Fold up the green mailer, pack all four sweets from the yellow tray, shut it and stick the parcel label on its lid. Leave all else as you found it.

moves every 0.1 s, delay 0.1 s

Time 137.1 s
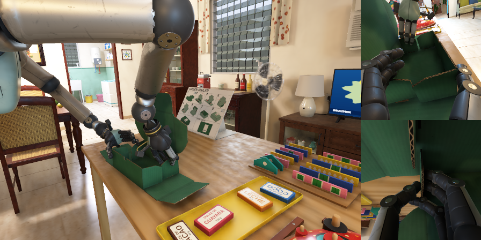C515 R494586429531590529431500573000t500493645i523511647m500509646r477482633e502479353 L443581460566511426427531439098t500577644i523461647m500461646r477446646e339516515

R501508501t500499500i500501500m500501500r500501500 L499511500t500497501i500498500m500498500r500511501
R502507501r500502501 Lt500497501i500498500m500498500
R502506501i500501500m500501500r500503502 Lt500498501
R502504500t500500499i500502500m500502500r500505504 Lr500511501
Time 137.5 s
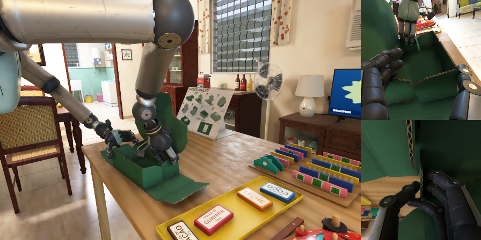C515 R494586430530591529431500572002t500490645i523512647m500510646r477479630e502479354 L443582460567510426427531439100t500578644i523459647m500460646r477446646e339516515

R502502500t500498499i500504500m500504500r500508505 Li500499500m500499500
R502498500t500493499i500506499m500507500r500521510
R500492499t500488499i500508499m500510500r500533514
R498488498t500487500i500510499m500511500r500543515
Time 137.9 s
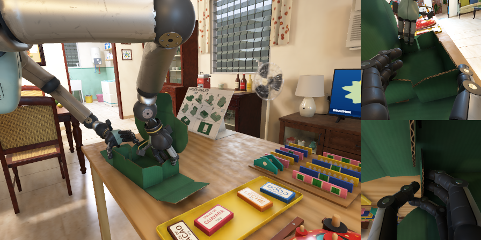C515 R495585429530591528431500573013t500486644i523517647m500516646r477491635e502478353 L443582460567510426428532439102t500579643i523458647m500459646r477446646e339516515

R497487496t500487500i500511500m500512500r500549511 Lr500510501
R497486496499500501500t500488501i500512500m500512500r500553507 Li500499500
R495485496t500488500i500512500m500513500r500552504
R494484495498499502500t500488500i500513500m500513500r500557500e500487498 Lt500497502
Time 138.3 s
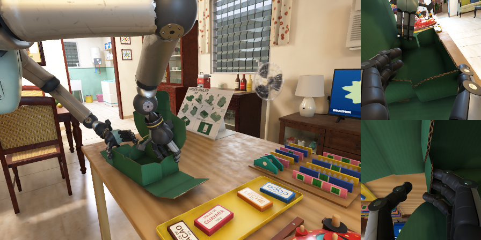C515 R496579426530592526433501574041t500472645i523532647m500531646r477515642e503474350 L443582460567511427428532438102t500579643i523458647m500459646r477445646e338515515

R494485492497499502500t500487500i500513500m500514500r500556499e500487497
R497487489497499502500t500487500i500514499m500514499r500558496e500489493
R500489486496498503500t500487500i500513498m500514499r500557493e500491489
R503492482495498504500t500487500i500511498m500512499r500553491e500492487
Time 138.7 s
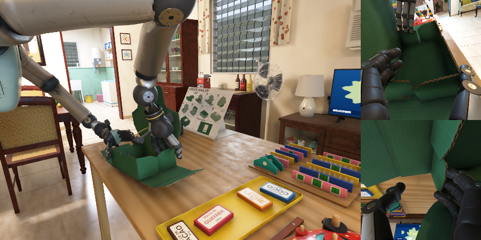C515 R497573421529593522434503575079t500458645i523556646m500555646r477538644e503469346 L442582461568511428429532438105t500582642i523458647m500459646r477443645e337515515

R506494479494499504500t500487500i500508499m500509499r500555488e500493485
R508496476493499504500t500487500i500504500m500506500r500554485e499492487
R509496475493498504500t500487500i500502501m500503501r500546485 Le509506499
R508496475493498504500t500488500i500502502m500500503r500545481
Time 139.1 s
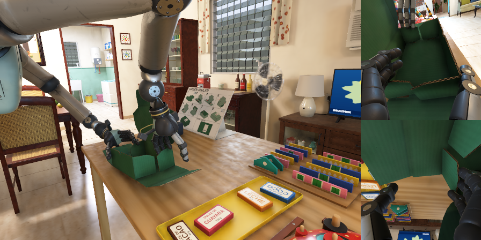C515 R501571411524596514435506576115t500444645i523571643m500577642r477566644e502466340 L442582461567511427428532439105t500582642i523458647m500459646r477443645e338515516

R508498475494498504500t500486500i500504502m500498504r500539480
R511498477494499503500i500503502m500500503r500516493
R514498478494500503500t500488500i500505500m500503500r500489509
R514500479495501502500t500488498i500506498m500505497r500485510
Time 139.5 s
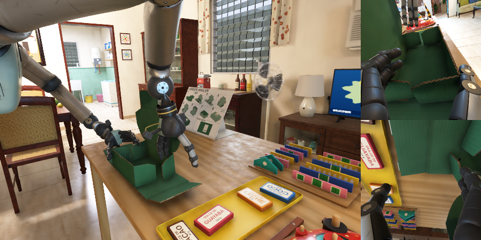C515 R505570401519598505435509575126t500431645i523576645m500577645r477596633e502465334 L443582459566511426427532439104t500581642i523458647m500459646r477444645e340515516

R515502479495501502500t500490497i500508495m500507495
R515504480495500502500t500487494i500510494m500510494r500496502
R516504481496500501500t500486492i500511492m500512492r500504497
R516505481496501501500t500485491i500512492m500513492r500508494
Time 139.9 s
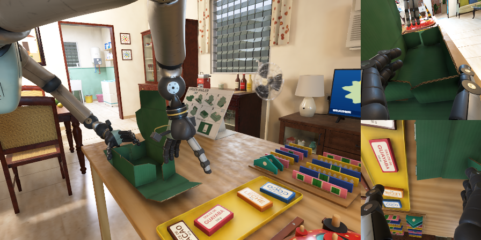C515 R512571392517599499435512575126t500417641i523586639m500586639r477585641e501466328 L443582459566510426427532439104t500581642i523458647m500459646r477443645e340515516

R517506482496501500500t500486489i500513491m500513491r500511492e499499495
R517507483496500500500t500487489i500513492m500512492r500513492
R518507482496500500500t500488489i500510494r500512492
R518507482497500501500
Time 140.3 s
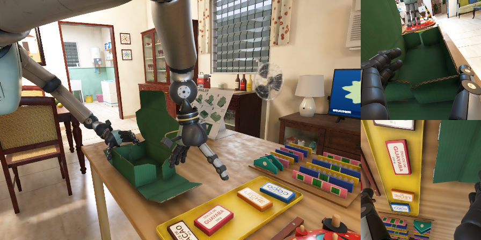C515 R519574383516599493435516575126t500403630i523601630m500600630r477599631e501466326 L443582459566510426427532439104t500581643i523458647m500459646r477443645e340515516

R518507482497500501500
R517507483497500500500e500510493
R517508483496500500500m500501499e500511493
R516510482
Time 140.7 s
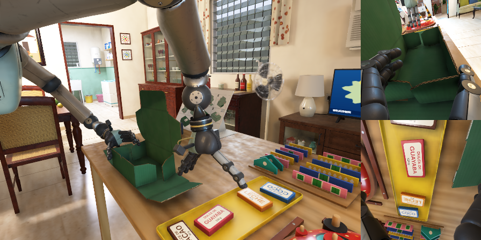C515 R527578375514598489435518574126t500398625i523603628m500601629r477601629e501470323 L443582459567510426427532439104t500581643i523458647m500459646r477443645e340515516

R514512484497500500500
R511514486497501500500
R507516489498500500500
R503517492499500500500e500515498 Le500504497
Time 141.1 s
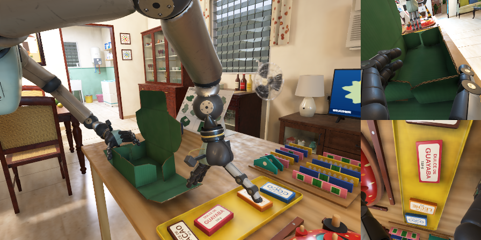C515 R532584368514598485435520573126t500398625i523603628m500601629r477601629e501473322 L443582459567510426427532439104t500581643i523458647m500459646r477443645e340515516

R500515495e500514497
R498516496e501510500
R497515497e500508501
R497509499e500505500
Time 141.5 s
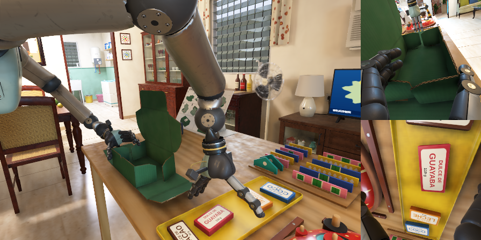C515 R532591366514598485435521573126t500398625i523603628m500601629r477601629e501478322 L443582459567510426427532439104t500581643i523458647m500459646r477443645e340515516

Re500502500
hold
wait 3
R501499502
R501499503
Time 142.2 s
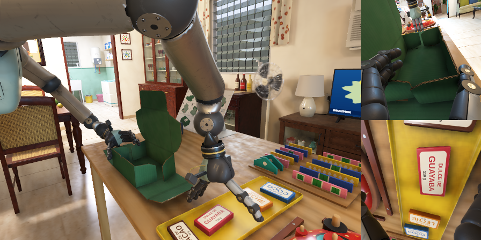C515 R532592366514598485435521573126t500398625i523603628m500601629r477601629e501479322 L443582459567510426427532439104t500581643i523458647m500459646r477443645e340515516

R500500503
hold
hold
R487487504499509500500
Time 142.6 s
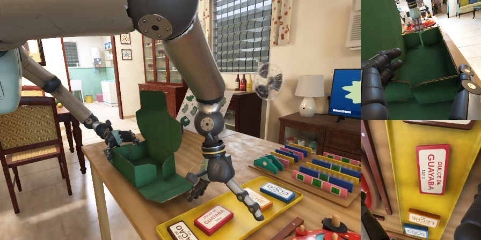C515 R532592367514598485435521573126t500398625i523603628m500601629r477601629e501479322 L443582459567510426427532439104t500581643i523458647m500459646r477443645e340515516

R474476510499517500500
R469481520500516500500
R467493529500511500500r500501499
R468500534500509500500
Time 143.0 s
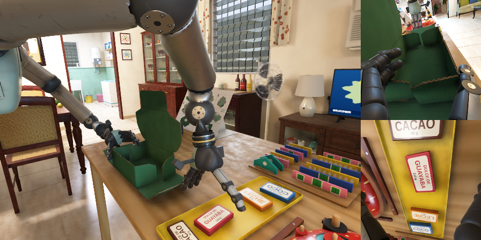C515 R522585373511598482451521585126t500398625i523602629m500601630r477601629e502477327 L443582459567511426427532439104t500581643i523458647m500459646r477443645e339515516

R468501535500508500500e505502534
R471502531500507501500e503499533
R474501528500506501500i500508493e500494533
R477501523500506500500i500509492m500502498e499496529
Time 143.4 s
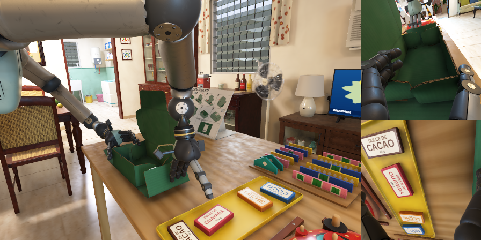C515 R509586386508598481461521590126t500398625i523597633m500601630r477601629e503477340 L444582460567511426427532439104t500580643i523458647m500459646r477443645e340515516

R479501521500507500500i500508492m500502499
R479502518500508500500i500506494
R480501517500508500500i500505495e499500521
R481500516500508500500e497495523
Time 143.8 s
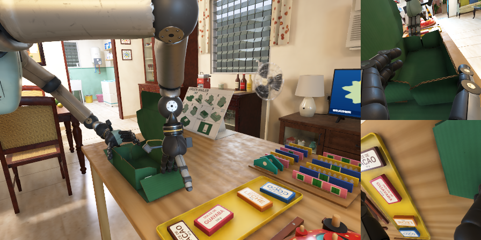C515 R500586395506598480471521594126t500398625i523600630m500603628r477601629e503477350 L443582460567511426427532439103t500580643i523458647m500459646r477443645e339515516

R482500517500507500500i500507493e497495523
R484500515500506500500i500508493
R488500512500504500500i500509492
R493500507500502500500i500505496
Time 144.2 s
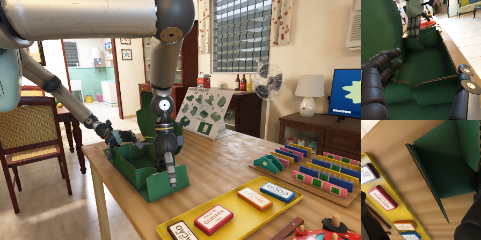C515 R493586402504598480481521596126t500398625i523601629m500602629r477601629e502477357 L443582460567510426428532439103t500580643i523458647m500459646r477443645e340515515

R499500501i500501499
R512498489500497501500i500499501
R524497477500492501500
R531496465500489500500
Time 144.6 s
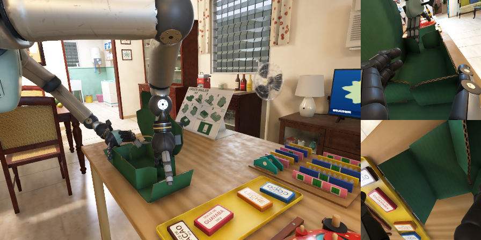C515 R495586400504598479479521595126t500398625i523603628m500602629r477601629e502476353 L443582460567510426428532439103t500580643i523458647m500459646r477443645e340515515

R532496457500487500500
R530495453500486500500
R525495451500486500500
R523496449500487500500
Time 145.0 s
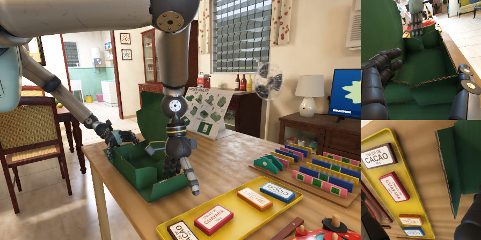C515 R508584381508598481460521589126t500398625i523603628m500602629r477601629e502473332 L443582460567511426428532439103t500580643i523458647m500459646r477443645e340515515

R520500451500488500500
R520506462500489500500
R519512475499491500500r500502499
R518517491499494499500r500501499e499514495
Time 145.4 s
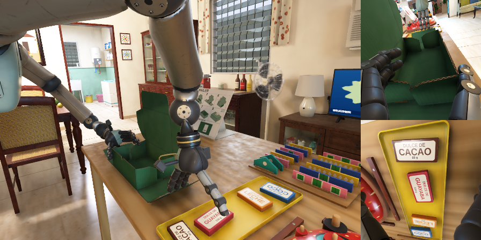C515 R517585362511598483445520581126t500398625i523603628m500602629r477601629e499474315 L443582460567511427428532439103t500580643i523458647m500459646r477443645e340515515

R515519502500497499500
R509512504
R503503503
hold
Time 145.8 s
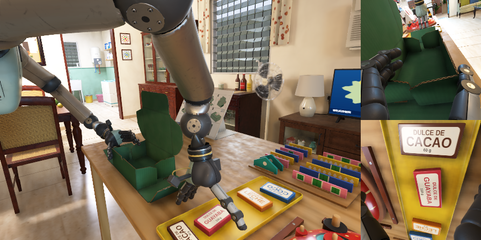C515 R523592362512598483442521579126t500398625i523603628m500602629r477601629e499478317 L444582460567511426428532439103t500580643i523458647m500459646r477443645e339515516

hold
R488506500501500501500
R477513502e498515495
R474515507502501502500
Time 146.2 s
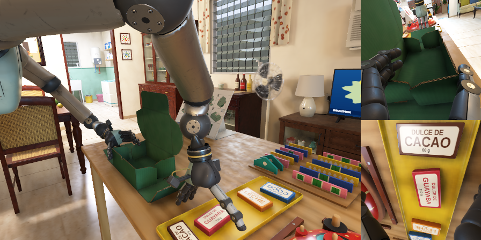C515 R519594362512598484442520579126t500398625i523603628m500602629r477601629e499481316 L443582460567511426428532439103t500580643i523458647m500459646r477443645e339515516

R477512512503501502500
R481507516
R485502517
R488499515
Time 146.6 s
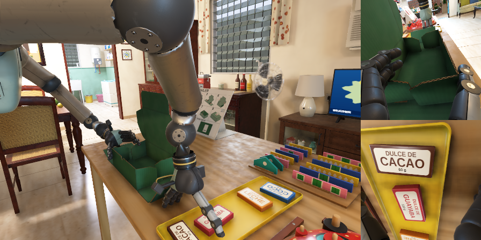C515 R510598367510599487442517580126t500398625i523603628m500602629r477601629e500484319 L443582460567511426428532439103t500580643i523458647m500459646r477443645e340515516

R490499512
R493499509
R495498507501500501500
R495497506503500502500
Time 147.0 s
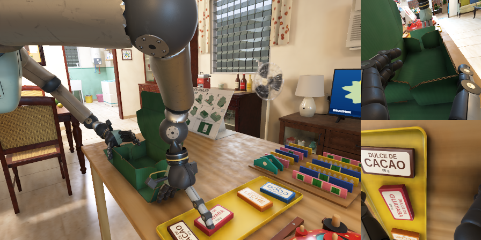C515 R506598372510599487442516580126t500398625i523603629m500602629r477601629e501484322 L443582460567511426428532439103t500580643i523458647m500459646r477443645e340515516

R495496507504500503500
R495495507505500504500
R494494508505500504500
R493493510505500504500i500502497m500502497
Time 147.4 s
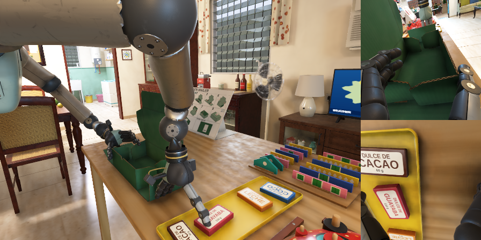C515 R505596375505600493442509581126t500398625i523600631m500600631r477600630e500484319 L443582460567511426428532439103t500580643i523458647m500459646r477443645e340515516

R492493512506500504500i500503497m500503496r500503498
R491494513507500505500i500504496m500504495
R491495512506500505500m500504496r500504497
R490496513506500504500i500502499m500504497
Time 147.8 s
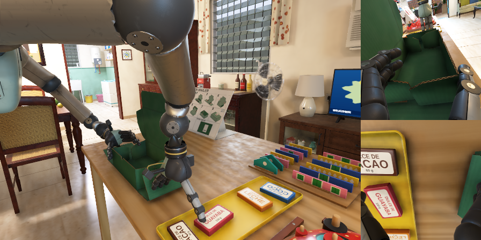C515 R501594379498600502442497581126t500398625i523601630m500599631r477601630e499483315 L443582460567511426428532439103t500580643i523458647m500459646r477443645e340515516

R489495514505500504500m500504497e500498499
R488495515503500503500m500503498e502497505
R489495515502500502500r500502498e503498509
R490497514503499502500r500499500
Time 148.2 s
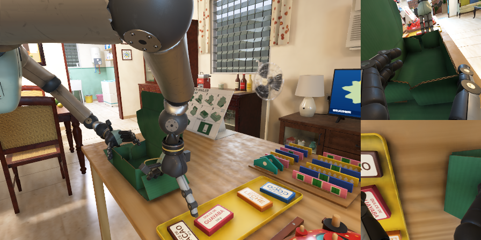C515 R497592386494599508442489581126t500398625i523603629m500602629r477604628e499483317 L443582460567511426428532439103t500580643i523458647m500459646r477443645e339515516

R490498513503500502500
R492498510
R494498508500500500500r500501499
R496498505
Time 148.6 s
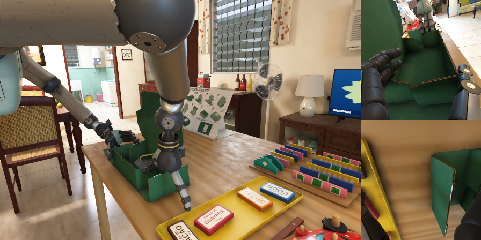C515 R493591391491599512442486580126t500398625i523603629m500602628r477600630e500483319 L443582460567511426428532439103t500580643i523458647m500459646r477443645e339516516

hold
hold
hold
hold
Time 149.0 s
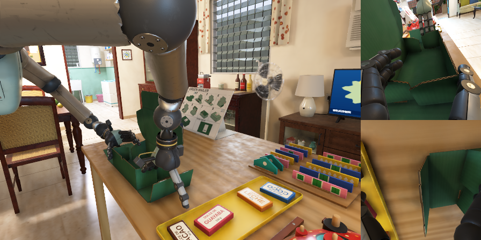C515 R492590392492599511442486580126t500398625i523603629m500602629r477600630e500483319 L443582460567511426428532439103t500580643i523458647m500459646r477443645e339516516

hold
R500500499
hold
R500500500
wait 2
R500499500t500501501i500498501m500498501r500498501
R500498500t500505505i500494504m500494504r500494504
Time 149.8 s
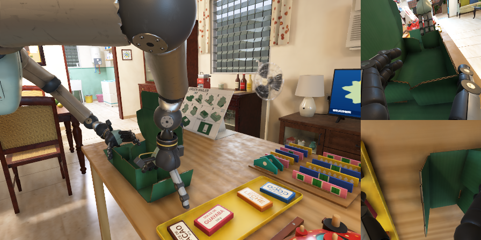C515 R492590391492599511442486580126t500398625i523603629m500602629r477600630e500483319 L443582460567511426428532439103t500580643i523458647m500459646r477443645e339516516

R499497500
R499497501i500495502m500494503r500494503
Rt500505505i500496502m500494503r500495503
R500498501t500505505i500495502m500495503r500496503
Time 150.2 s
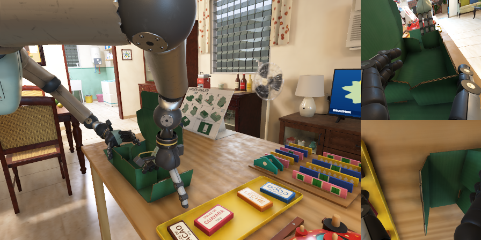C515 R492589392492599511442486580126t500402629i523596633m500595633r477593634e500483319 L443582460567511426428532439103t500580643i523458647m500459646r477443645e339516516

Rt500506505i500495504m500495504r500495504
R499498501t500508506i500495504m500495504r500496503
Rt500508506i500495504m500495504r500494504
R499499501t500507505m500493505r500493505
